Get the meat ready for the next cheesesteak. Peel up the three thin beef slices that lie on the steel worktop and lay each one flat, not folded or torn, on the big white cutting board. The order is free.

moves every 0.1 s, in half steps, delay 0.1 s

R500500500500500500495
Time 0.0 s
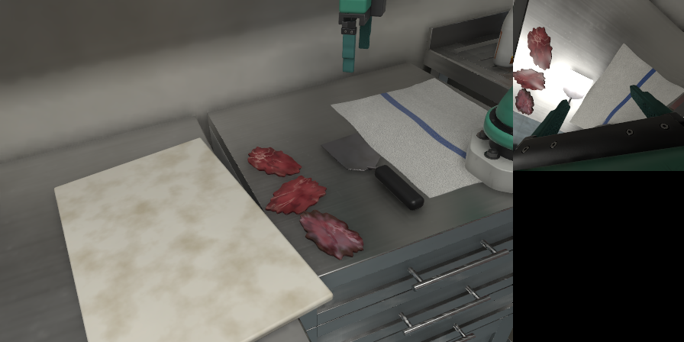C537 R540584450500600500543500590110

R487508496500504500500
R463520490500512500487
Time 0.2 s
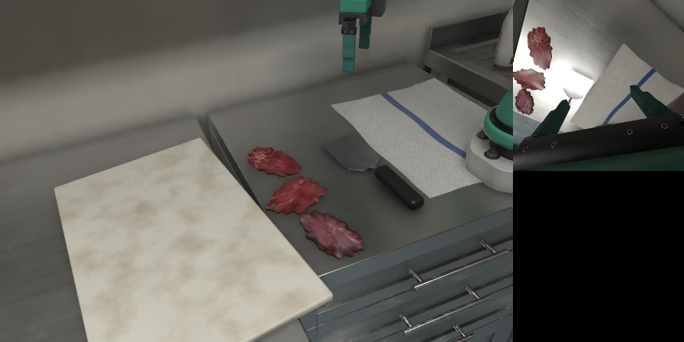C537 R540585450500600500543500590110

R434534483500522500500
R411546477500528500492
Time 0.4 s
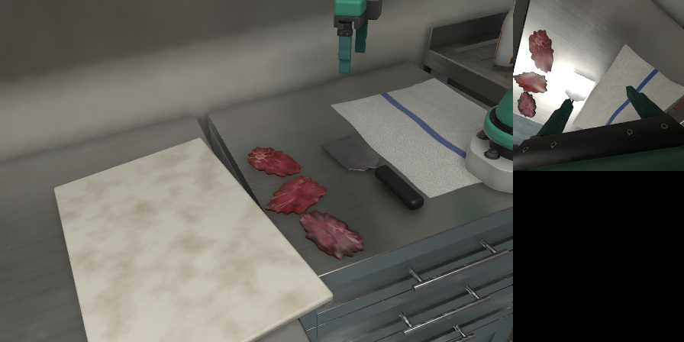C537 R537586449500600500546500589097

R397554475500534500500
R391558472500536500492
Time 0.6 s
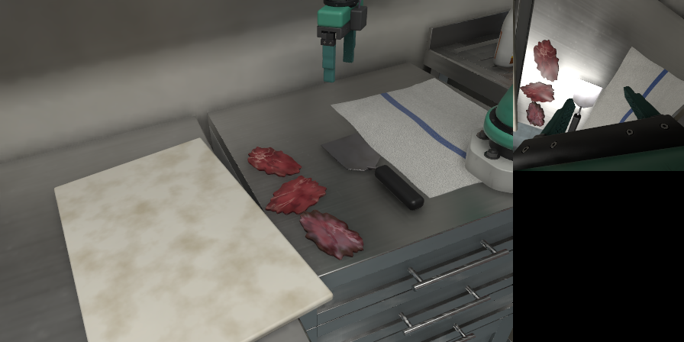C537 R529590447500600500553500585089

R391560472500536500500
R391562472500536502500
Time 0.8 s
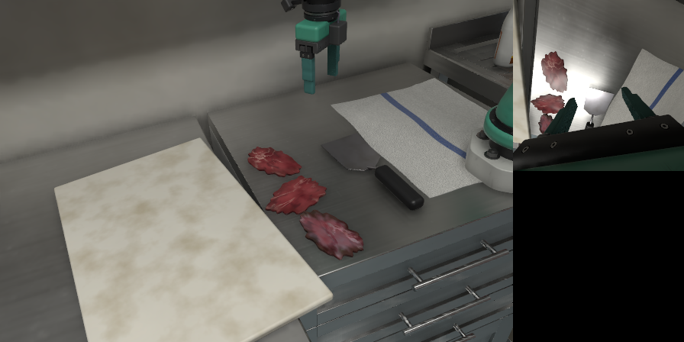C537 R520595444501600500562500578081

R393564472502536502500
R395564472500536502500
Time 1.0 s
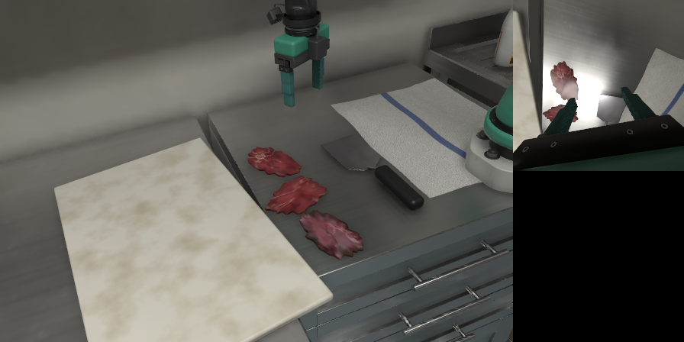C537 R511600442500600500570500571081

R403568474500534500500
R411572477500532500500
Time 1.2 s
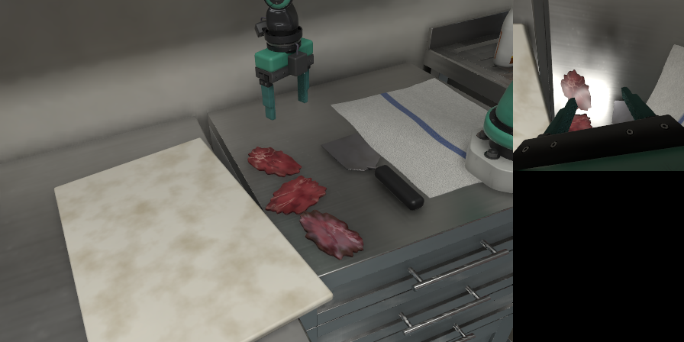C537 R502606440500600500577500564081

R426574482500526502500
R441572486500518502500
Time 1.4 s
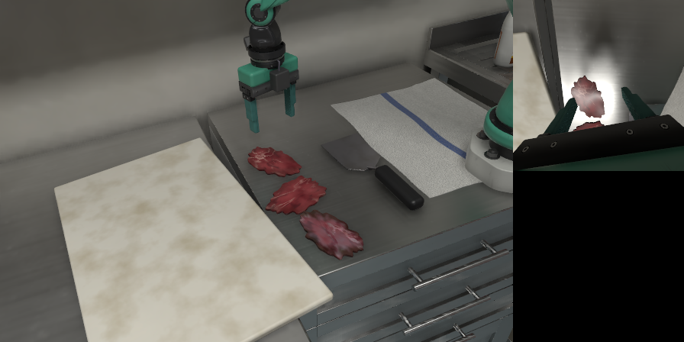C537 R495612438501600500583499556081

R463556490500510502500
R481532495
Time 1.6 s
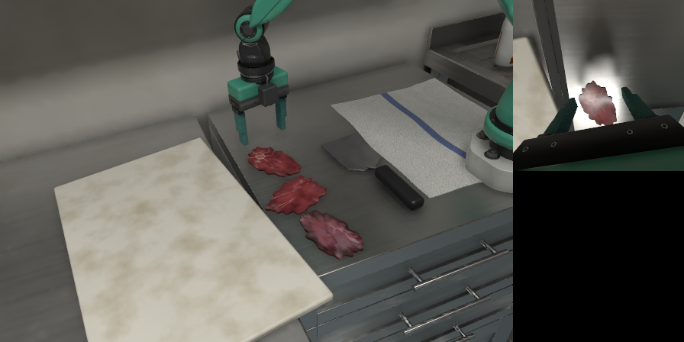C537 R490618436500600500585500552081

hold
hold
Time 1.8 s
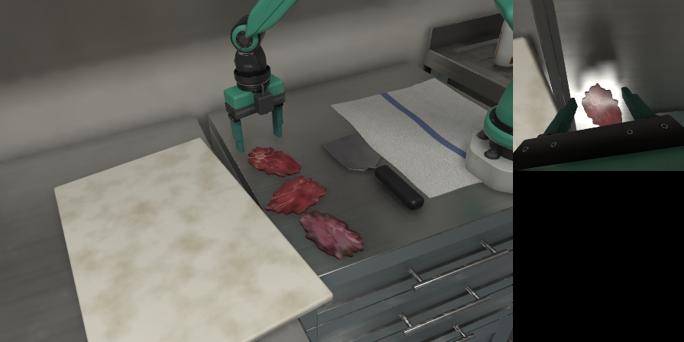C537 R489620436500600500586500551081

hold
R500500500500500500500
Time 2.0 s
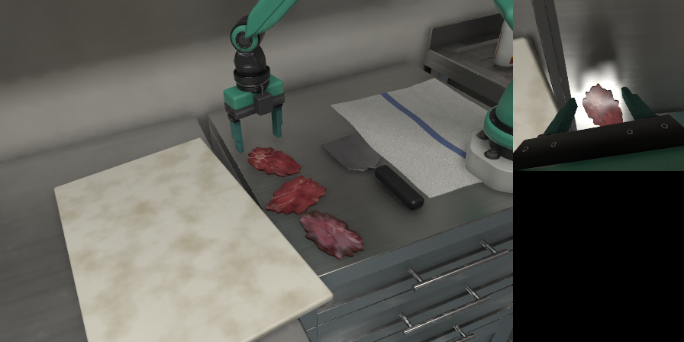C537 R489621436500600500586500551081

R500502502
R497508504
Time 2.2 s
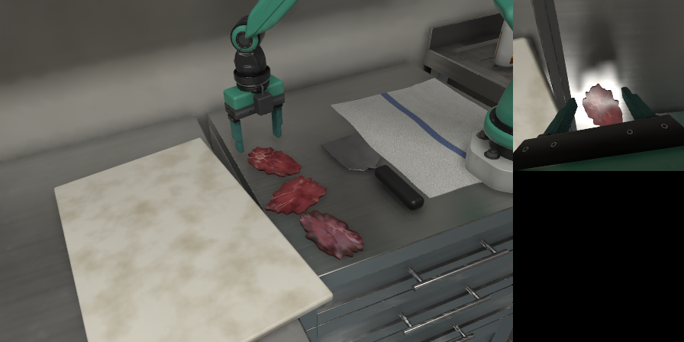C537 R489621436500600500586500551081

R497512504
R495514503
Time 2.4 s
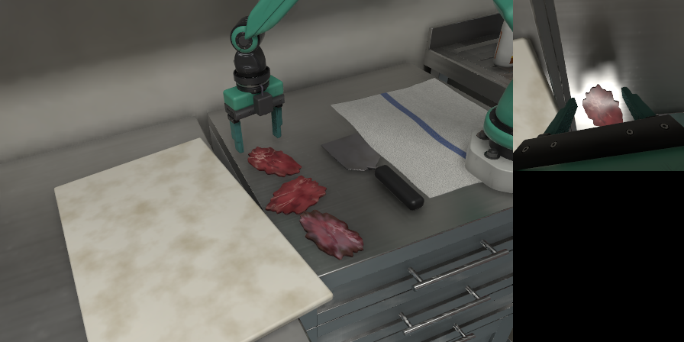C537 R488621436500600500586500551081

R495512503
R495512505
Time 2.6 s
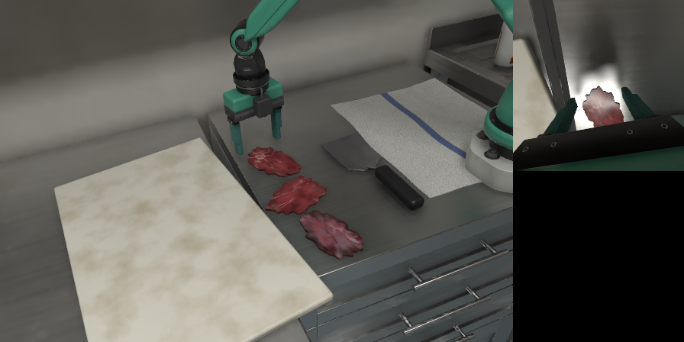C537 R488622436500600500586500551081

R495512503
R498514502
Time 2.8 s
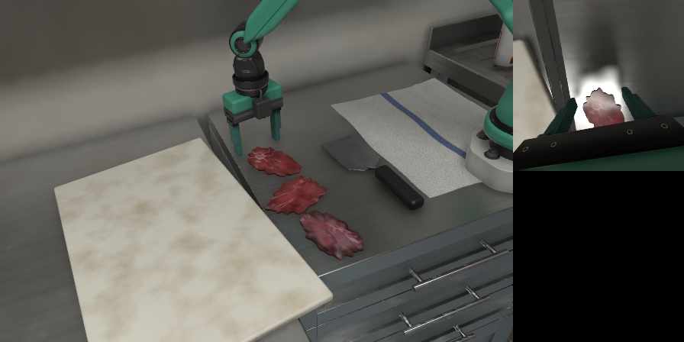C537 R488623437500600500586500551081

R500514500
R500516500
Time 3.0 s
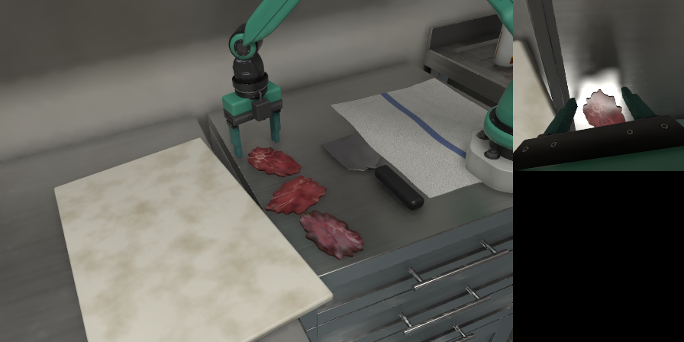C537 R487625437500600500586500551081

R500516500
R500516500
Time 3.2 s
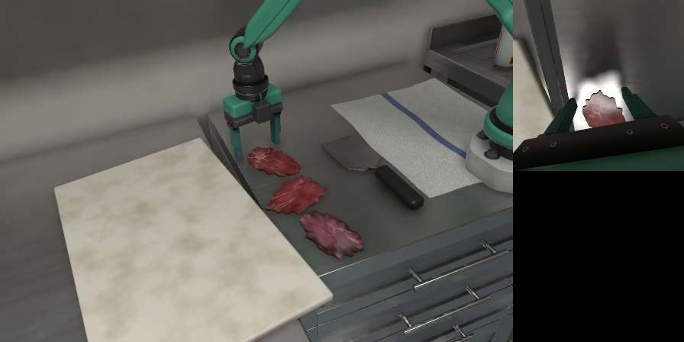C537 R488626437500600500586500551081

R500514500
R500500500500500500503
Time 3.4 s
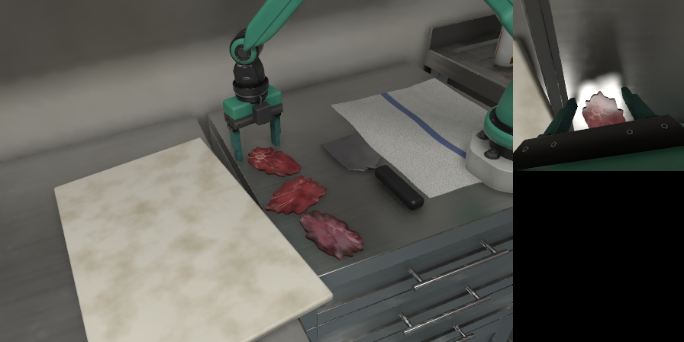C537 R487626437500600500586500551081

hold
hold
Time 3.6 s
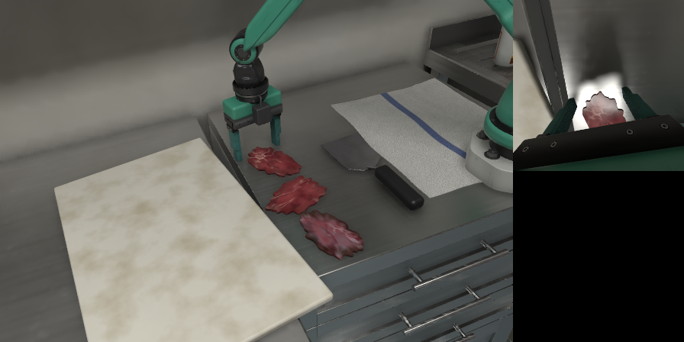C537 R487626437500600500586500551084

hold
hold
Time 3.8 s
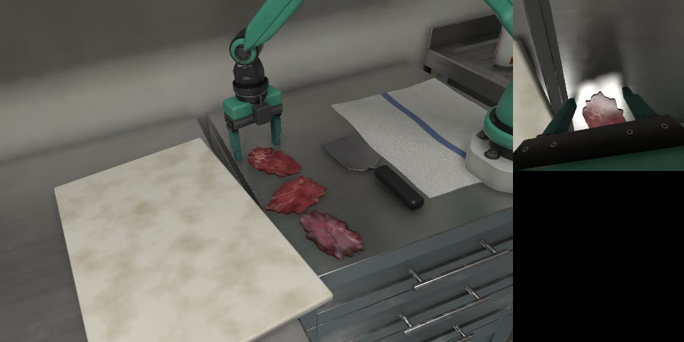C537 R487626437500600500586500551084

hold
R500500500500500500460
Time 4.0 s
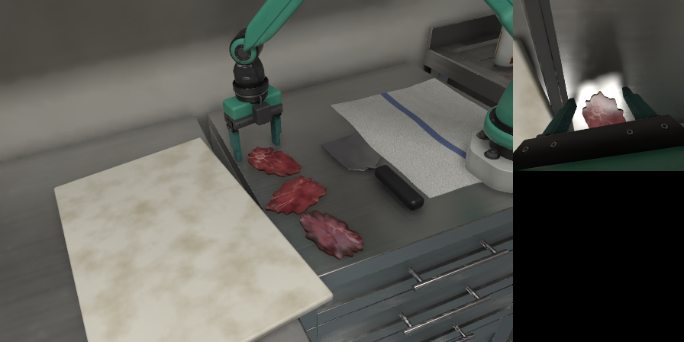C537 R487626437500600500586500551084

R500500500500500500460
R500500500500500500460
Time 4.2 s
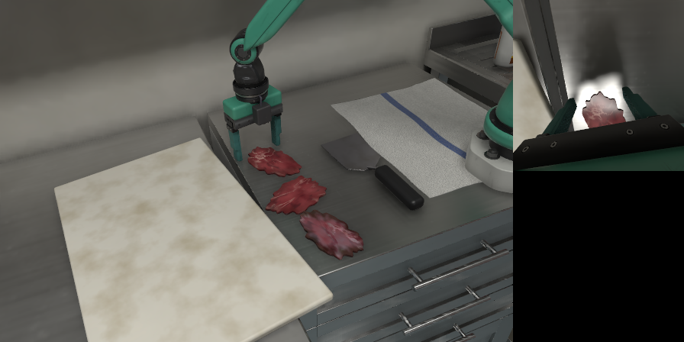C537 R487626437500600500586500551084

R500500500500500500460
R500500500500500500460
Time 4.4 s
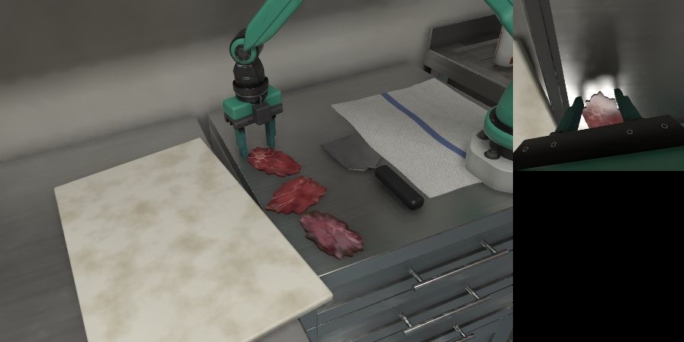C537 R487626437500600500586500551046

R500500500500500500490
R500500500500500500491
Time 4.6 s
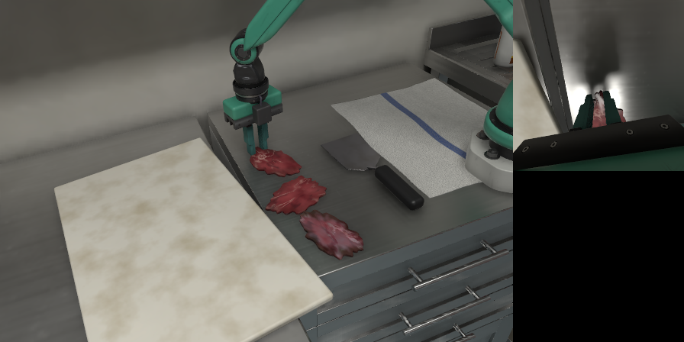C537 R487626437500600500586500551017

R500500500500500500492
R500500500500500500490
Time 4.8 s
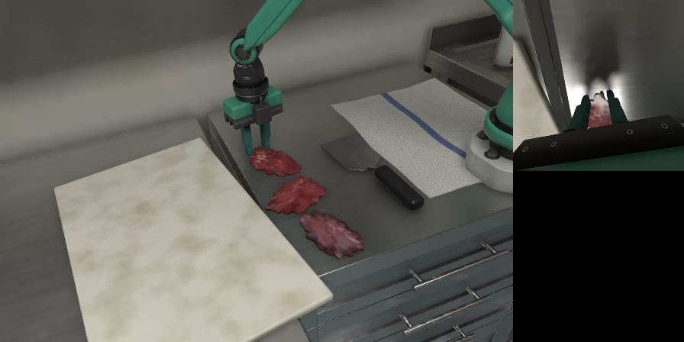C537 R487626437500600500586500551031

R500500500500500500490
R500500500500500500497
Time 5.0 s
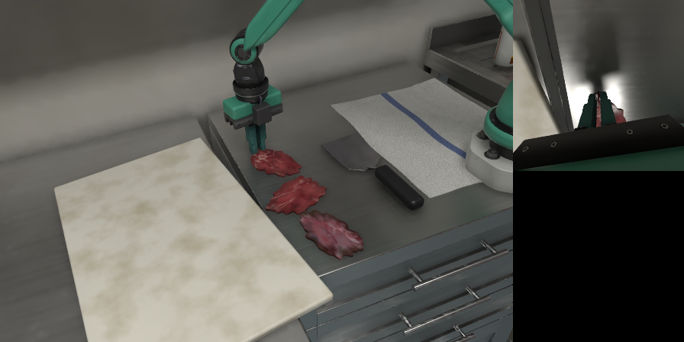C537 R487626437500600500586500551008

hold
hold
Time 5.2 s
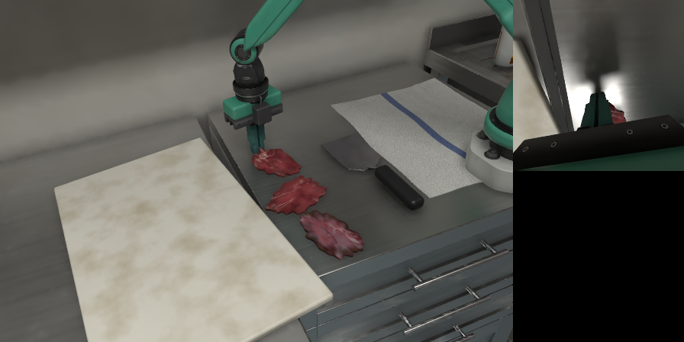C537 R487626437500600500586500551003

R500500500500500500504
hold
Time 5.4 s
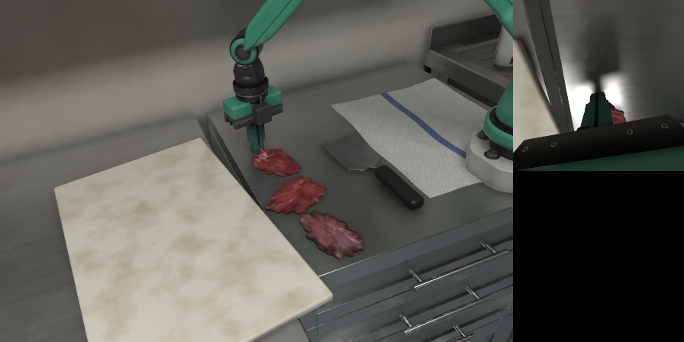C537 R487626437500600500586500551003

hold
hold
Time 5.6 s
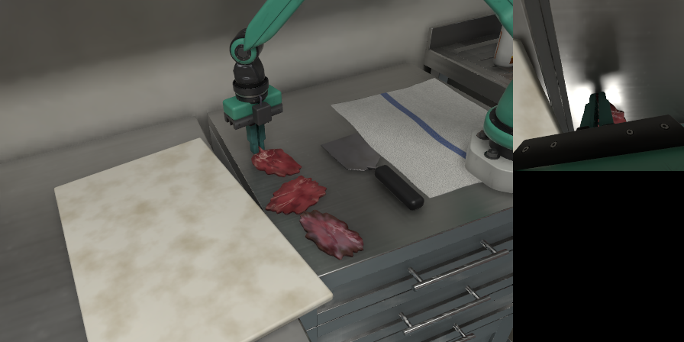C537 R487626437500600500586500551004

hold
R503478496
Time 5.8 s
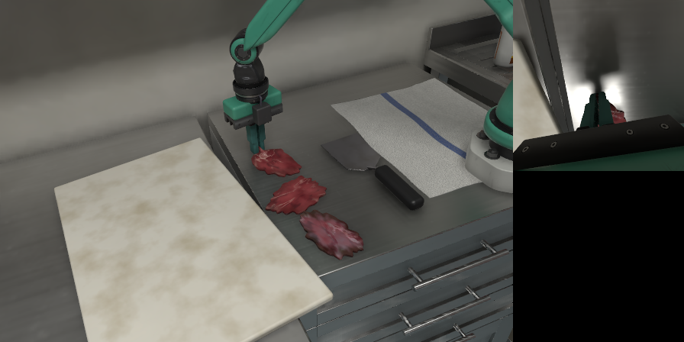C537 R487626437500600500586500551004

R506456491
R511434482
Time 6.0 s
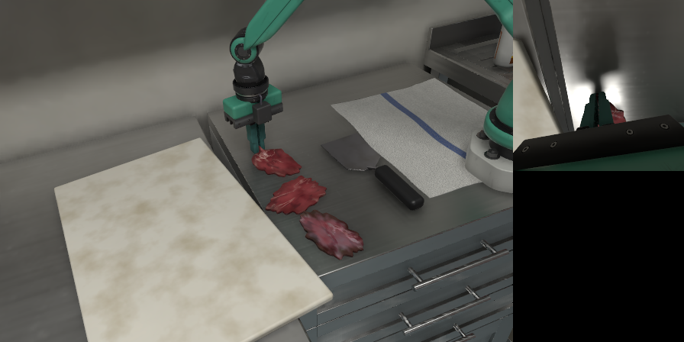C537 R488625437500600500586500551004

R514428474500498500500
R517428468500490500500
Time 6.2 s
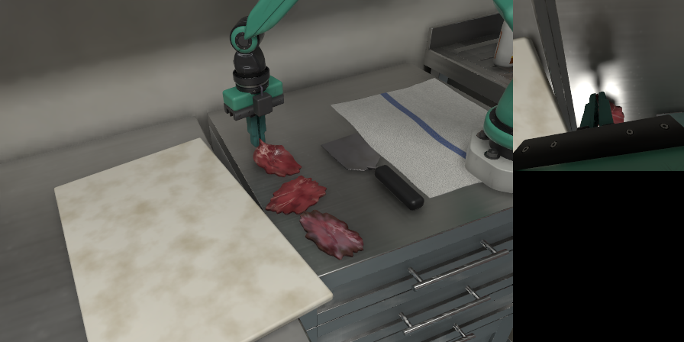C537 R489619435500600500586500551004

R516432466500480500500
R512436467500468500500
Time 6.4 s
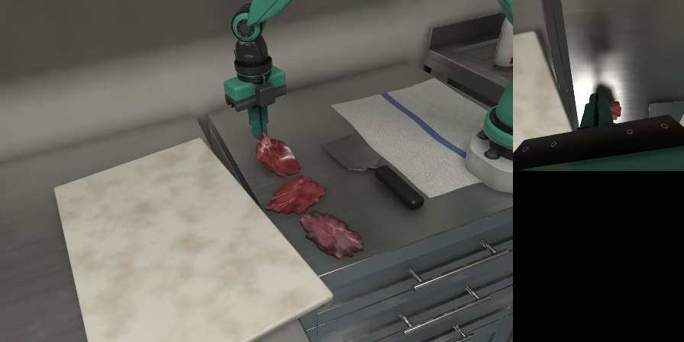C537 R490613432500600500585500553004

R507438471500460498500
R496438475500454500500
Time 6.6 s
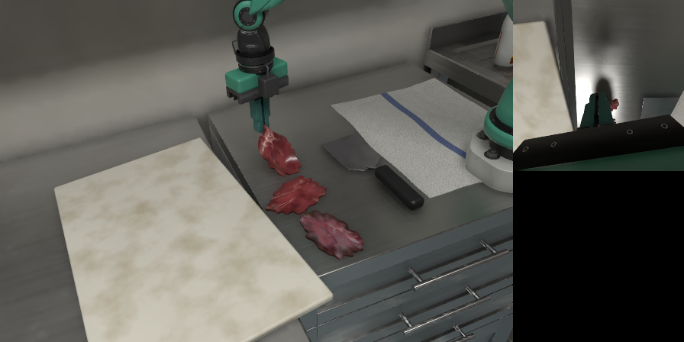C537 R491608430500600500579500561004

R489440478500452500500
R480446474500452500500
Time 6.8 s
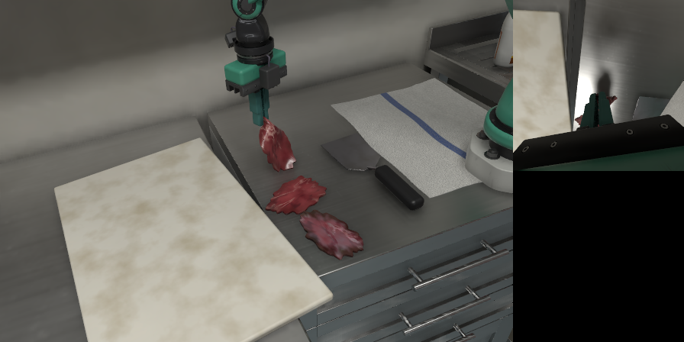C537 R491603428500600500570500571004

R473454469500452498500
R466468462500454500500
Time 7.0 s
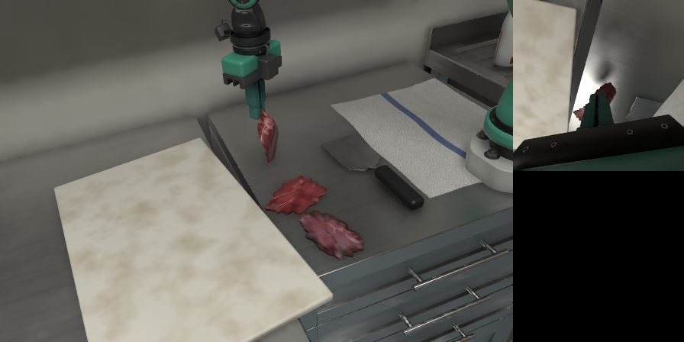C537 R489598425500600500559500580004

R463480455500454500500
R460492451500454500500
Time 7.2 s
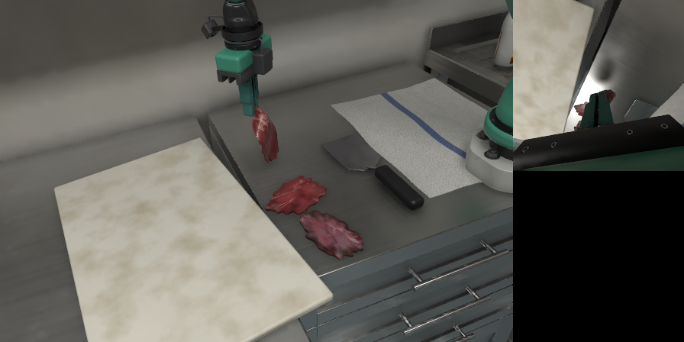C537 R486595422500600500548500588004

R460500449500452500500
R460506449500452500500
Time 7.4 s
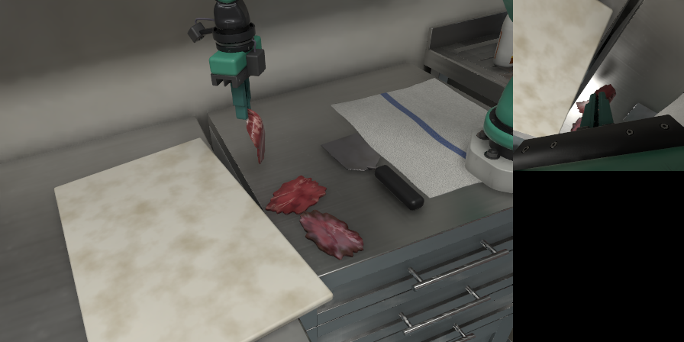C537 R483595418500600500536500593004

R460512451500454500500
R462514451500460500500
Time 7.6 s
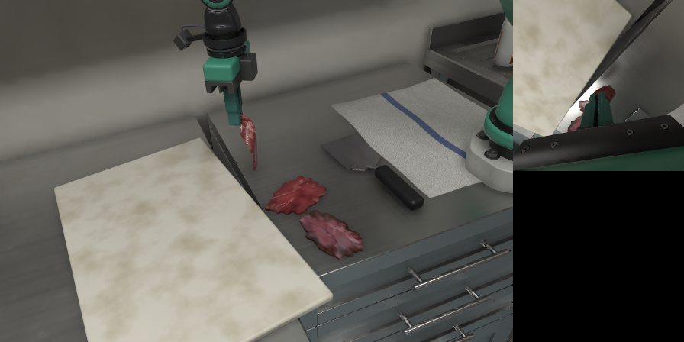C537 R480595414500600500522500598004

R463516455500466500500
R475512469500478500500
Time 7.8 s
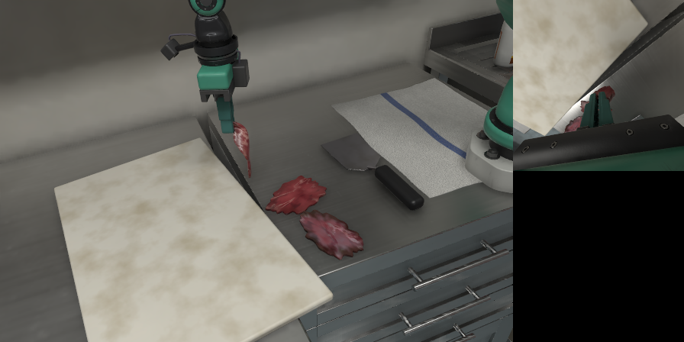C537 R477596411500600500513500599004

R487506484
hold
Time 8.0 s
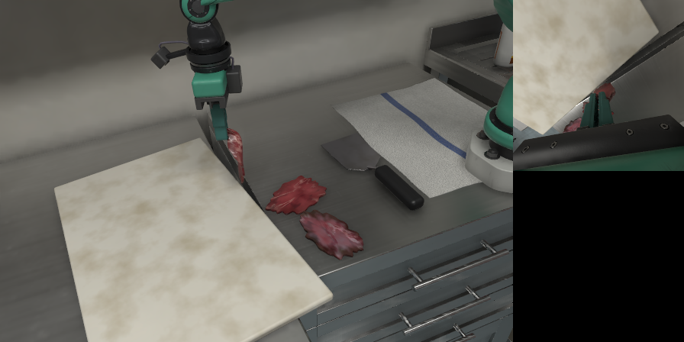C537 R474597407500600500503500600004

hold
hold
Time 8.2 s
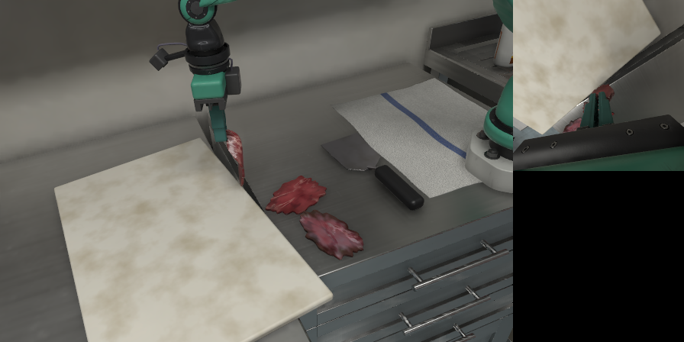C537 R474598407500600500503500600004

hold
hold
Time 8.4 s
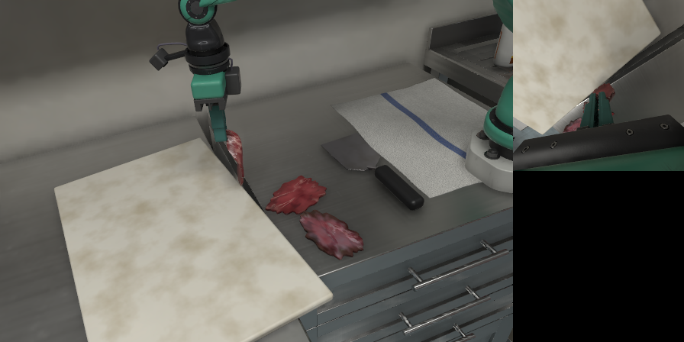C537 R474598407500600500503500600004

hold
hold
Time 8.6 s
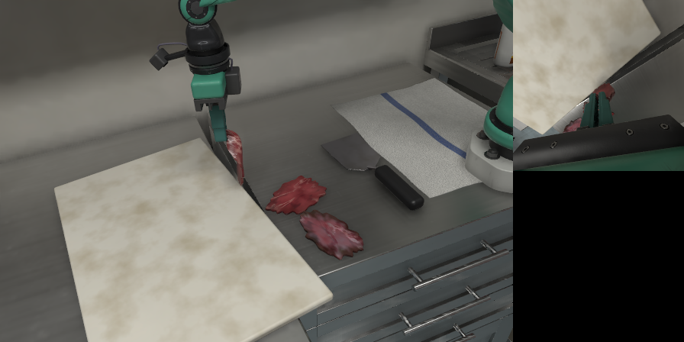C537 R474598407500600500503500600004

hold
R475512502500500502500
